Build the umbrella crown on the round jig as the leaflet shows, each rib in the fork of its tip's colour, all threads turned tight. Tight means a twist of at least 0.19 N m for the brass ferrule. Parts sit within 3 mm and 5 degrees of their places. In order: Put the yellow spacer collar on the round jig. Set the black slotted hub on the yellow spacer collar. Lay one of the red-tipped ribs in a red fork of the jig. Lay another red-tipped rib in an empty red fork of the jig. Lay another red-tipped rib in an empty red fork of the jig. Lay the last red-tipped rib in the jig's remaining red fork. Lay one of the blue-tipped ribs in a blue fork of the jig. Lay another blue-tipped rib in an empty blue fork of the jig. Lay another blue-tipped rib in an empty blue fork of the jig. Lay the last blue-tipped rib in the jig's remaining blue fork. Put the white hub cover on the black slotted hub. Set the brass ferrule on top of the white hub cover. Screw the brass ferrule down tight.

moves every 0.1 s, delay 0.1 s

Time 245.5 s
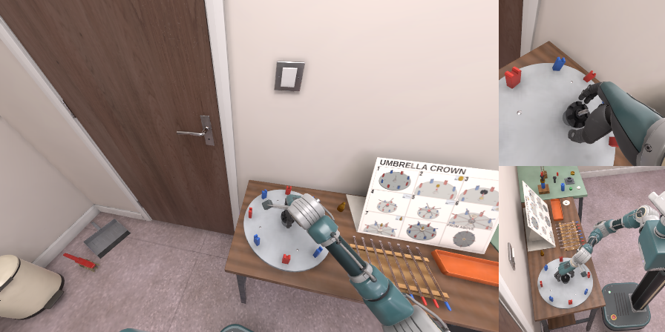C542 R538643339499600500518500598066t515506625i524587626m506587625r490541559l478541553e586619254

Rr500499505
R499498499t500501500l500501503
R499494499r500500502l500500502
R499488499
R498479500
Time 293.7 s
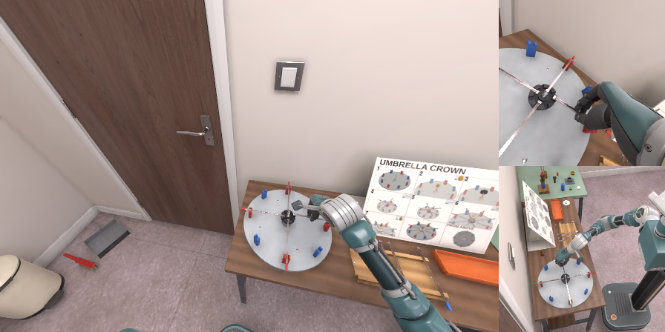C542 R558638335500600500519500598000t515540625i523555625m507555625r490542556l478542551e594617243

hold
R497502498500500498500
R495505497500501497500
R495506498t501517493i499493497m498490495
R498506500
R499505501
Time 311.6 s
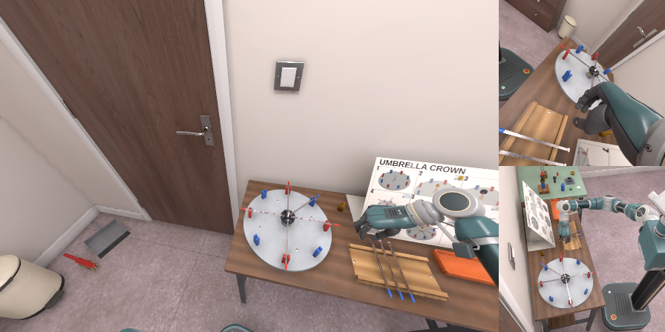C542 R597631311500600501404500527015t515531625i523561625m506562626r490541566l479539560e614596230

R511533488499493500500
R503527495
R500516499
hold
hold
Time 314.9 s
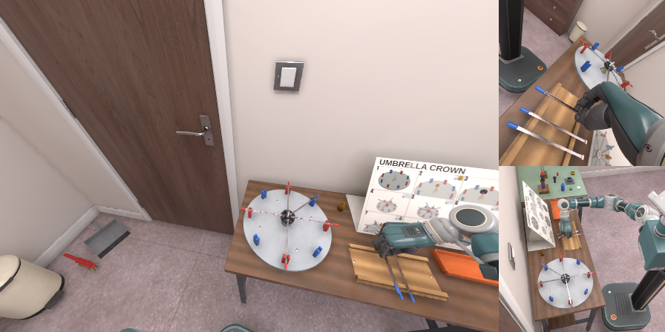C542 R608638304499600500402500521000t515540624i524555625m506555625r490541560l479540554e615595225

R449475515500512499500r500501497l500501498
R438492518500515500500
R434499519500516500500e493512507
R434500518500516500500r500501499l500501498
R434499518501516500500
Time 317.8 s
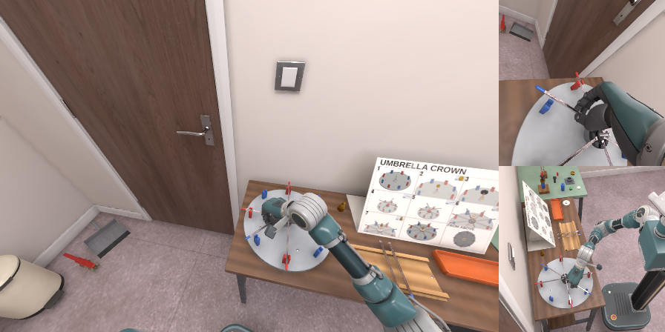C542 R520639328500600500444500583000t516540624i524555626m507555625r490543556l478542551e587619253

R502504496
R499505499
R498505501
R498505501
R498504502
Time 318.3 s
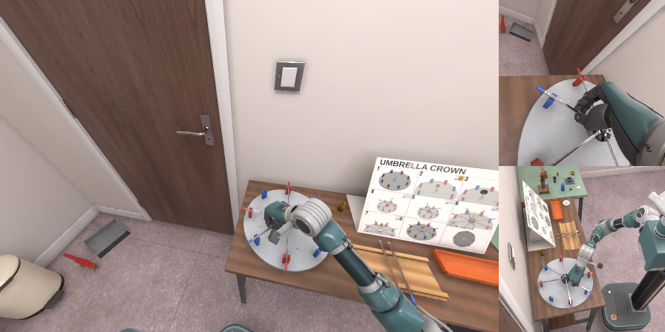C542 R521640326499600500445499583000t516540624i524555626m507555625r490543556l478542551e588619250

R497504501
R498504500
R499504499
R500503499
hold
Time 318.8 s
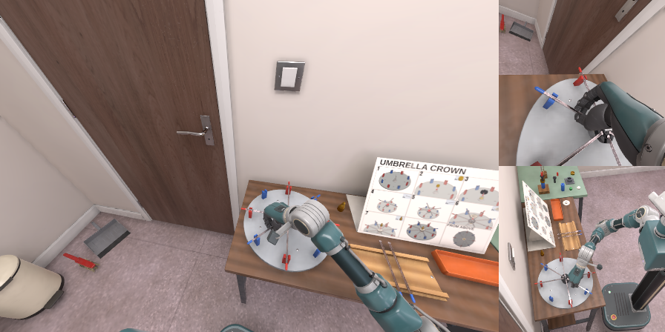C542 R521643327498600500445499583000t516540624i524555625m507555625r490543556l478542551e587620249

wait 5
R499500499
hold
hold
Rt501509497i499495498m499496498
Rt500499500i500499500m500499500
Ri500501500m500501500
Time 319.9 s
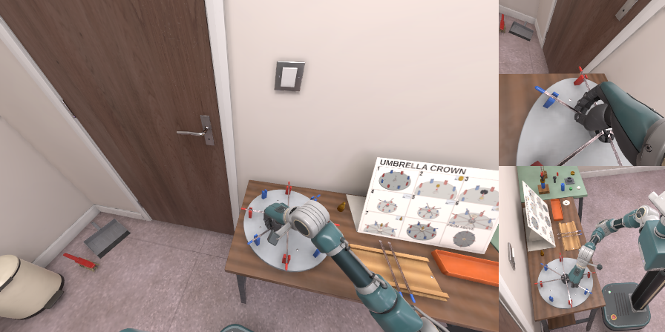C542 R521643326499600500445499583001t516540624i524555626m507555625r490543556l478542551e587620249

Rt500499500i500502500m500502500
Rt500498500i500502500m500502500
Rt500497500i500503500m500503500
Rt500494500i500505500m500505500r500499502l500499503
Rm500504500r500498506
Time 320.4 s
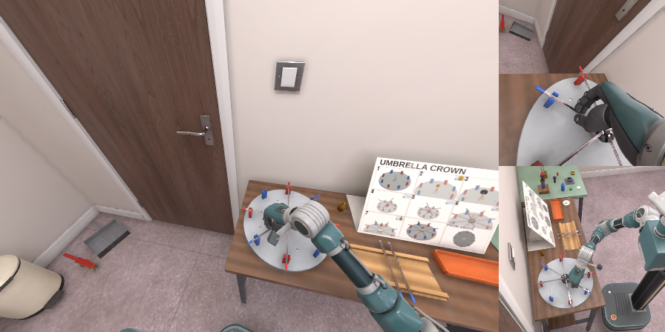C542 R521643326499600500445499583007t515536625i524558626m507559626r490543556l478542551e587620249

Rr500499505l501498506
Rl501499503
Rm499500500r500500502l501498503
Rr500500502l501499503
R499497500r500500502
R499491499r500500502
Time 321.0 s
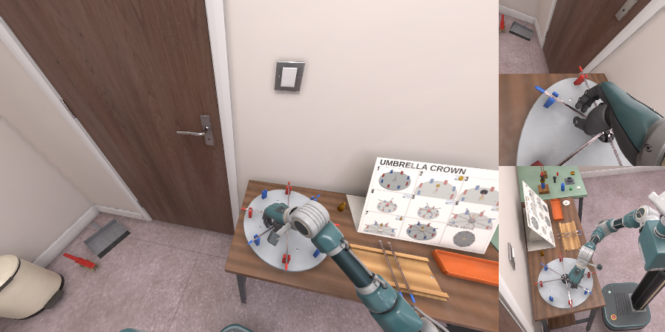C542 R521643326499600500445499583015t515532624i524562626m506562626r490541563l479539557e587620249

R501482499l500500501
R503472498500499500500r500499501l500500501
R516470496500496500500r500499501e513488504
R535474491500491500500e526483490
R553483486500487499500r500500501
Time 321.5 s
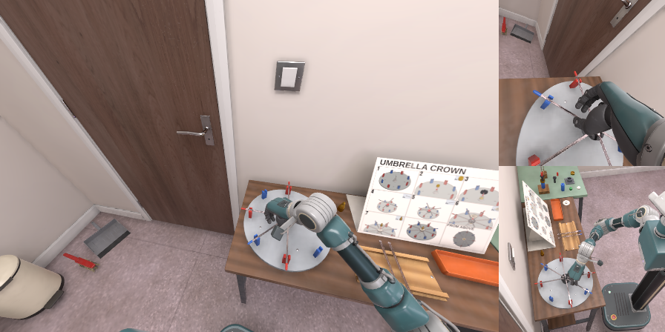C542 R524634326499600500443499582015t515532624i524562626m506562626r490541565l479539559e590617251

R562491483500485499500
R564498483500485500500
R564500484499484500500
R564500484499484500500
R564499483500484500500
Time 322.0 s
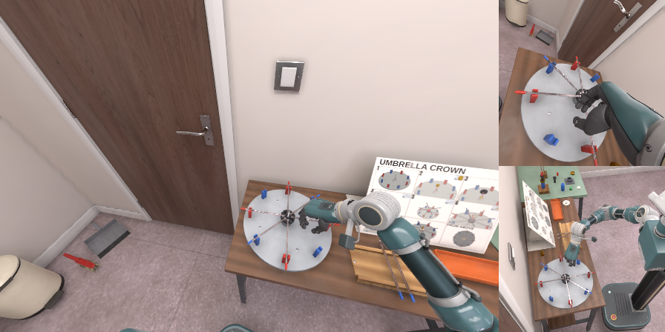C542 R553629319499600500425500566015t515532624i524562626m506562626r490541566l479539559e608605236

R564500483500484500500
R564500483500484499500
R564500483500484499500
R564499483500484500500
R563501483500484500500
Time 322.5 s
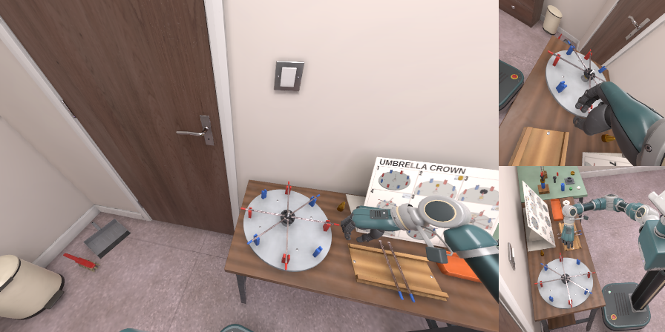C542 R587629311500600500410500543015t515532624i524562626m506562626r490541566l479539559e616595224

R562503483500484499500
R552513486500486499500
R536526490500490499500
R519533494500494499500
R506528497
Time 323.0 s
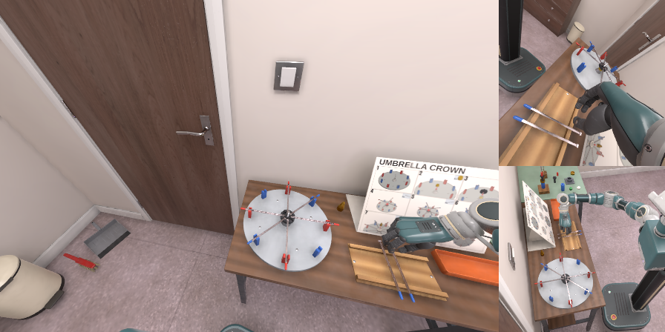C542 R615634304499600500402499521015t515532624i524562626m506562626r490541566l479539559e617591226

R500517499
R498507500
hold
hold
hold
hold
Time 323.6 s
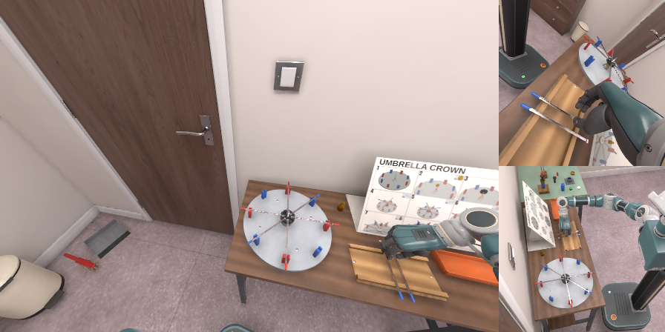C542 R617643303500600500402500518015t515532624i524562626m506562626r490541566l479539559e616594227

R507505497
R515511495500501500500
R517517494
R513518495
R507516496
R502512498
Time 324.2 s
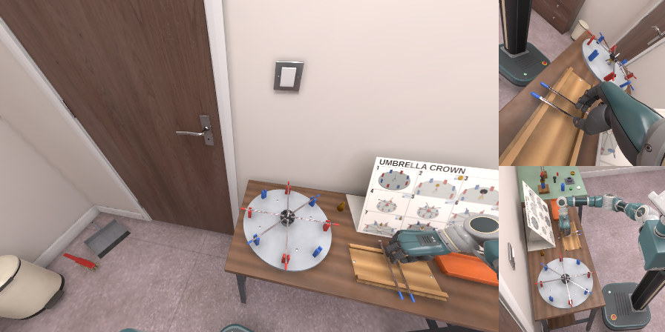C542 R623649302500600500402500519015t515532624i524562626m506562626r490541566l479539559e615595228

R499507499
hold
hold
Rt500503500i500496500m500497500
Rt500505500i500494500m500495500
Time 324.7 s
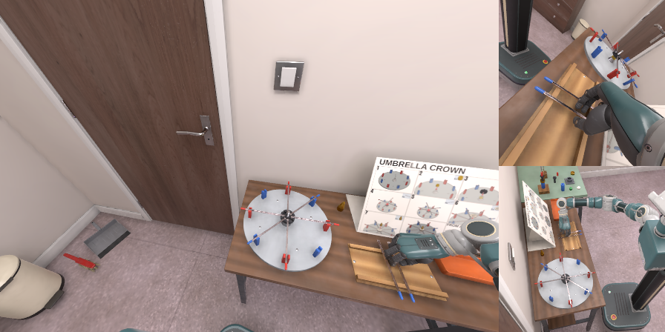C542 R624652301500600501402500519015t515532625i524562626m506561625r490541566l479539559e615596228

Rt500505500i500494500
Rt499505500i500493500m500495500
Rt499505500i500493500m500495500
Rt500503500m500495500
Rt501505498i499496498m500499499
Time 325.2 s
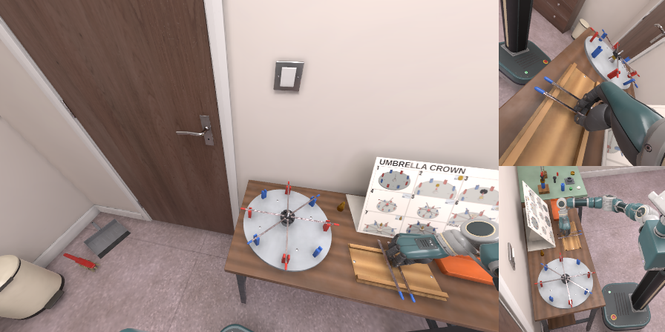C542 R624652301500600500402500519002t515537625i525554627m506554626r490541566l479539559e614596228

Rt501512495i498494497m500497497r500500498l500501498
Rt502519492i498492496m500494496r500500497l501500497
Rl501500497
R498498500i497491496m499492496r500500497l501501497
R499492500t502516494r500500497l501500497
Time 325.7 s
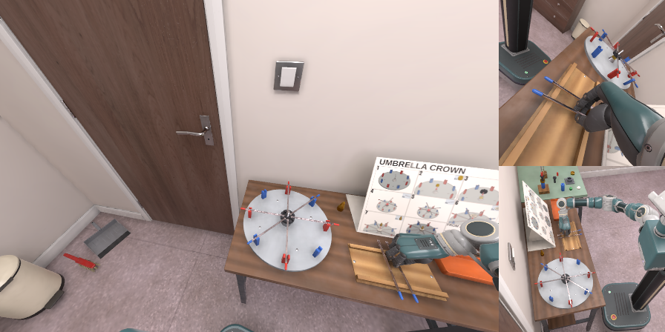C542 R624652301500600500402500519000t515539624i525553626m507555625r490540563l479539557e614596228

R499484499l500500498
R499471499t503516494r500500497l500500498
R497460500500502500500
R488452507500509500500r500501497l500501498
R475453514500517500500
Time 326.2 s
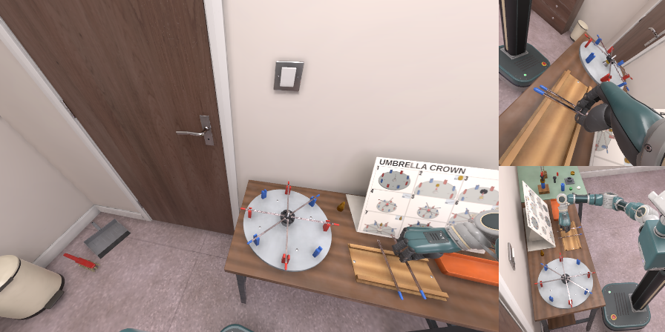C542 R623640302500600500402500521000t515539624i523553626m506555625r490540559l479540553e616593227

R462469522500526500500
R453486527500533500500r500501498l500501499e500502487
R449498530500536500500e498505490
R448500531500537500500
R447501531501537501500
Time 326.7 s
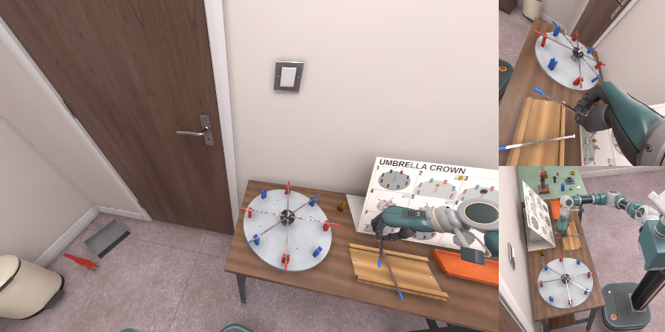C542 R603629314501600499425501566000t515539624i523553626m506555625r490542556l478541551e617591221

R447501531501537500500
R447501531501537500500
R447500531501537500500
R447499531501537500500
R447499531501537500500
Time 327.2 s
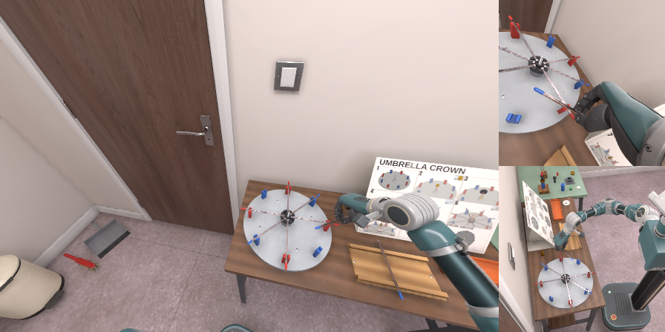C542 R577630329500600499478501598000t515539624i523553626m506555625r490542556l478541551e612600230

R447499531501537500500
R447500530500537500500
R447499530500537500500
R447500530500537500500
R447500530500537499500
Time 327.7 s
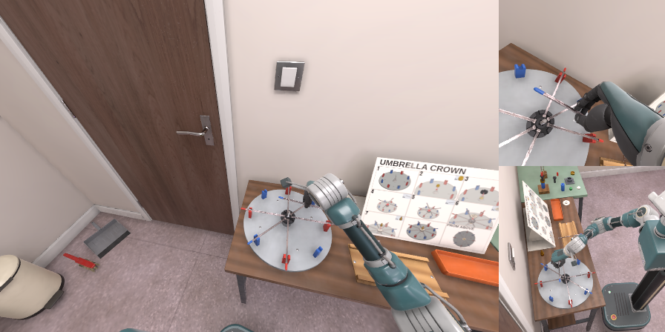C542 R551629345499600500540500592000t515539624i523553626m506555625r490542556l478541551e590613258

R449502528499536499500
R455509524500531499500
R464517519500525499500e453492526
R479521511500515499500e478493514
R492519505e494497505
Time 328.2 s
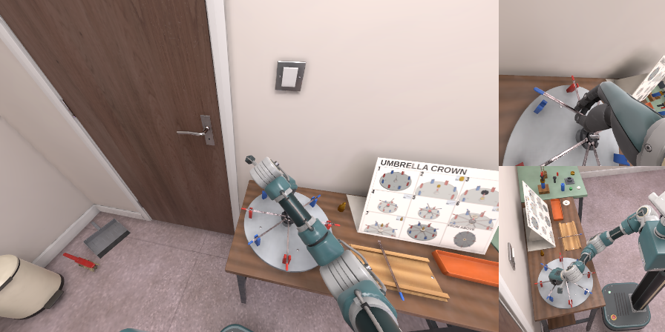C542 R530634357500600500581500558000t515539624i523553626m506555625r490542556l478541551e559613279

R500513500e501501498
hold
hold
R499500499
hold
hold
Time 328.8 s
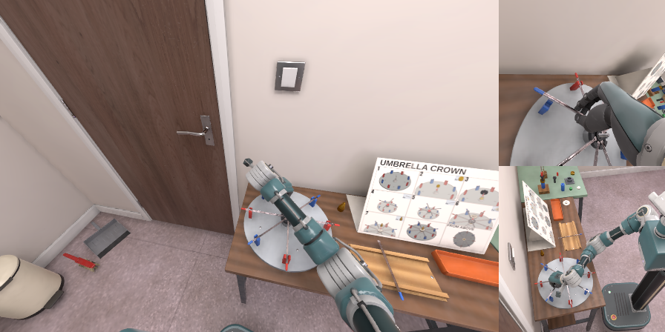C542 R529638358500600500582500557000t515539624i523553626m506555625r490542556l478541551e557612280

hold
R495500496501502501500
R491501493501503501500
R489502492501503501500e496502500
R492502495501503500500e500499501
R497503498e504497502
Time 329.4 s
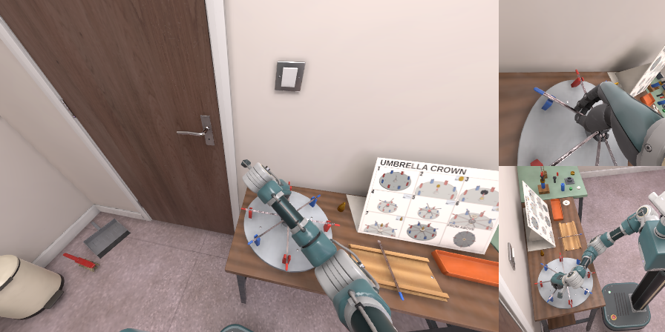C542 R526639356499600501584500554000t515539624i523553626m506555625r490542556l478541551e556613279

R500504500e505497502
R501505500e504498501
R501504500
R501504501
R501504500
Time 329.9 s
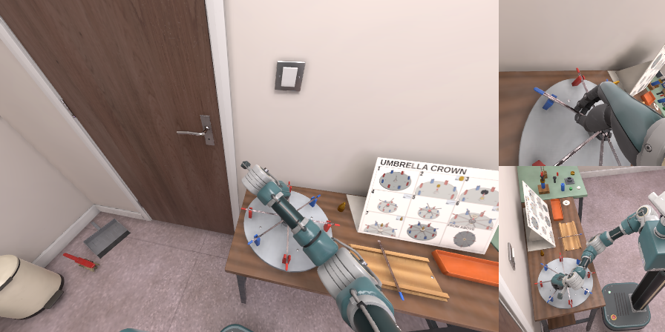C542 R526641356499600501585500553000t515539624i523553626m506555625r490542556l478541551e558612280

R500504500
R499504499
hold
hold
hold
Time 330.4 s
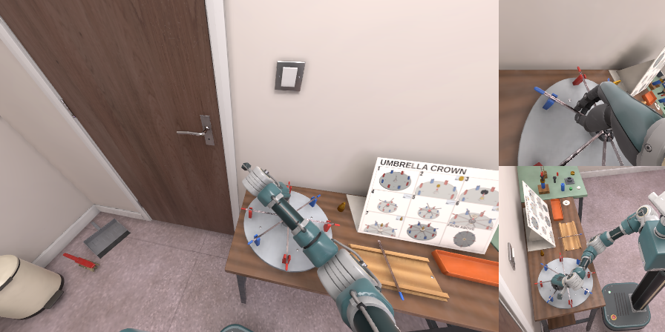C542 R527643356499600501585500553000t515539624i523553626m506555625r490542556l478541551e557613279

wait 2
Rt501508498i499496499m500495498r500501500
Rt500499500i500499500m500499500r500500499
Ri500501500m500501500r500499500
Rt500498500i500501500m500502500r500499500
Rt500498500i500502500m500502500
Rt500497500i500503500m500503500
Rt500496500i500507499m500505500r500499502l500499501
Ri500506499r500499506l501498505
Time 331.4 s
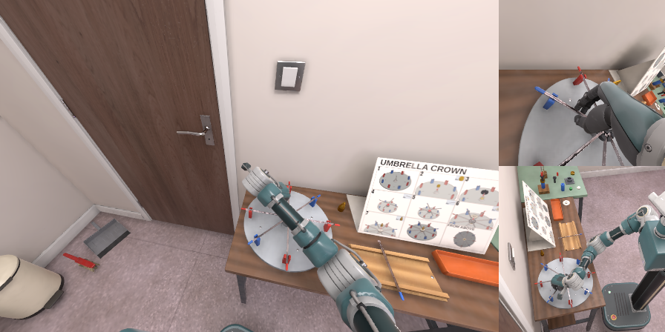C542 R526643356499600501585500553007t514535624i524557626m506558625r490541556l478541551e557613279

Rr500500505
Rt501499500i500501500r500500504l500499503
Rr500500502l500500502
Rr500500502l500500502
R499496499t500499500r500500502
R499491499r500500502l500500502
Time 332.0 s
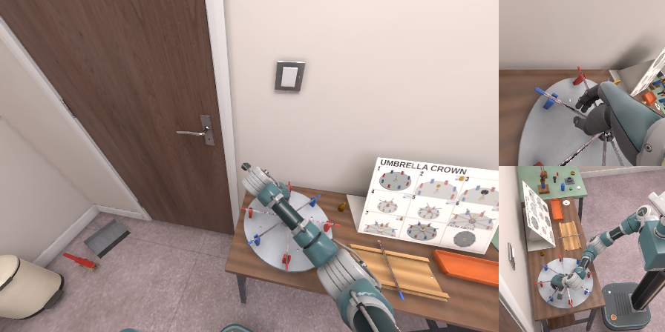C542 R527643356499600501585500553014t515533624i524562625m506562625r490540563l478539557e557613279

R501482498r500500502
R504472497500501500500r500500502
R511470493501502500500l501500501e525476512
R521476488501505500500e549458514
R532485483500507500500e559452509
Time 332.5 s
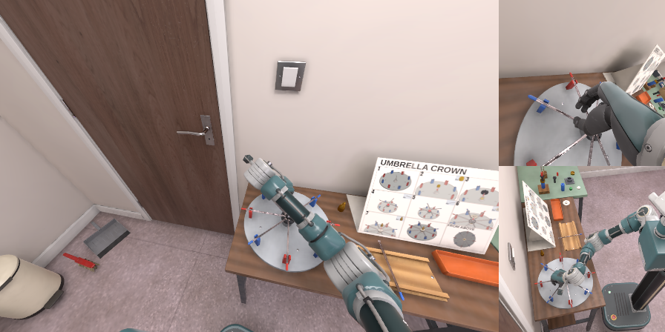C542 R529632354499600502586499551015t515532624i524562625m506562625r490540566l479539559e561608282

R540491478499509500500e555458499
R548495472499510500500e553467488
R555497469499512500500e554469479
R558499467500513500500e553465475
R558499468500513500500e550459472
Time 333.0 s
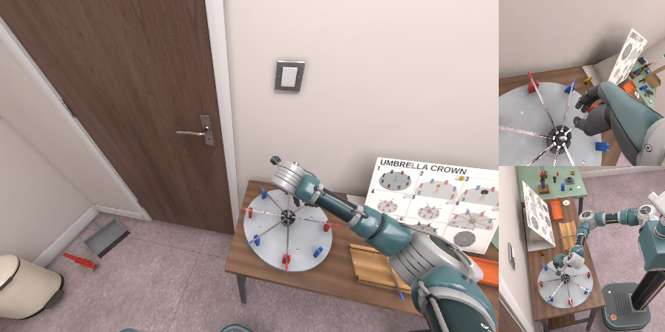C542 R552629341500600502593500536015t515532624i523562625m506562625r490540566l479539560e589589280

R558500467499513500500e545456470
R558499468499513500500e540456467
R558499467499513500500e534464464
R558499467499513500500e530480458
R557499467499512500500e526492454
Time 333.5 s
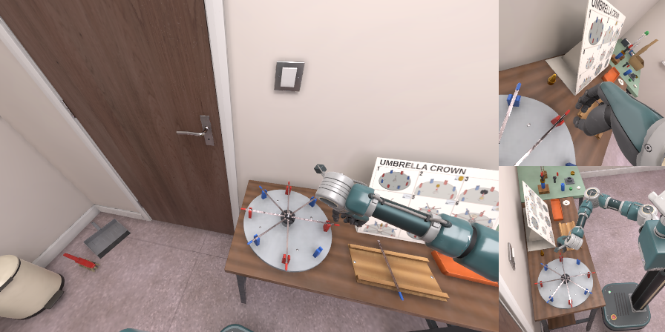C542 R582629325500600501599500513015t515532624i523562625m506562625r490540566l479539560e611569264

R557499467499512500500e521495455
R558499467499513499500e518494455
R558501467499513499500e515493456
R557504468500512499500
R549511472500511500500
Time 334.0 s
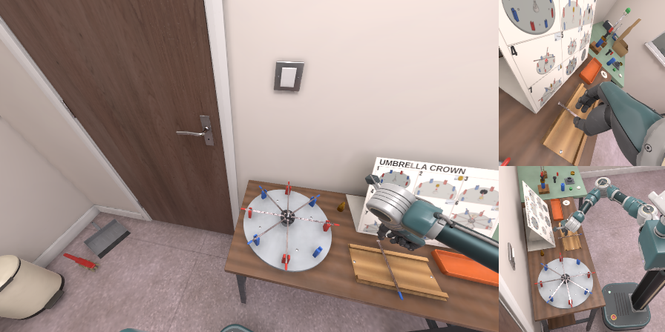C542 R612630309500600500600500491015t515532624i523562625m506562625r490540566l479539560e622565241

R534524480500508500500
R518531489
R506528496500501499500
R501517499
R499508500
